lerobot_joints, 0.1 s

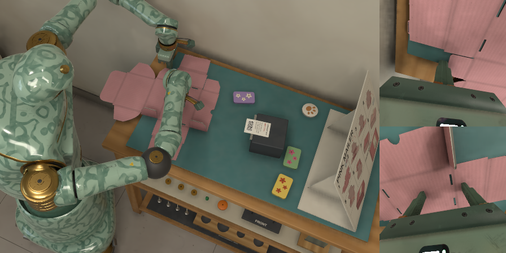R joints 100 -3 -88 73 -132 111 65, 524 78 27, 0 0 -100, -42 -91 0, 88. L joints 113 59 -105 106 -118 95 -8, 521 310 24, 2 0 -100, -43 -91 0, 0. Torso joints 186. Base. Camera 437 -708 1358, 8 48 -87, 99 -14 1
{"right_j1.pos": 100.2, "right_j2.pos": -3.4, "right_j3.pos": -87.6, "right_j4.pos": 72.6, "right_j5.pos": -132.3, "right_j6.pos": 110.8, "right_j7.pos": 64.5, "right_grip.pos": 80, "left_j1.pos": 113.3, "left_j2.pos": 59.3, "left_j3.pos": -105.2, "left_j4.pos": 106.1, "left_j5.pos": -118.1, "left_j6.pos": 95.5, "left_j7.pos": -7.8, "left_grip.pos": 0, "t1.pos": 186.1, "forward.pos": 0.0, "left.pos": 0.0, "turn_left.pos": 0.0}

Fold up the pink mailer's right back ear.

{"right_j1.pos": 99.2, "right_j2.pos": -3.5, "right_j3.pos": -87.9, "right_j4.pos": 72.2, "right_j5.pos": -132.6, "right_j6.pos": 110.0, "right_j7.pos": 64.7, "right_grip.pos": 80, "left_j1.pos": 113.1, "left_j2.pos": 58.9, "left_j3.pos": -105.0, "left_j4.pos": 106.8, "left_j5.pos": -118.2, "left_j6.pos": 95.6, "left_j7.pos": -6.6, "left_grip.pos": 0, "t1.pos": 185.1, "forward.pos": 0.0, "left.pos": -0.1, "turn_left.pos": 0.0}
